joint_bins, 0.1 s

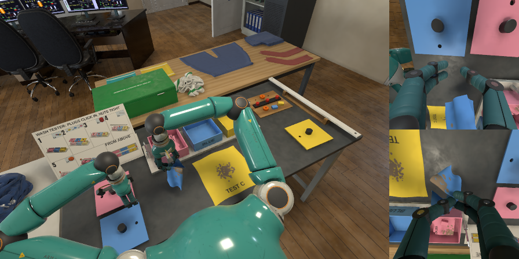R joints 145 44 -77 100 119 -94 -6, 405 22 179, -1 0 -100, -9 100 0, 0, tips 0 -5 142, 12 6 144, -12 7 144. L joints 139 88 -81 132 -61 91 75, 367 204 131, -1 0 -100, 100 1 -1, 22, tips 0 20 145, 12 -19 146, -12 -19 147. Torso joints 337. Base. Camera -85 67 850, 66 -24 -71, -42 -90 -9

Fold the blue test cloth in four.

125 134 131 132 127 126 117 0 128 128 128 128 128 128 128 128 128 128 128 128 128 128 128 128 45 128 128 128 128 128 128 128 128 128 128 128 128 128
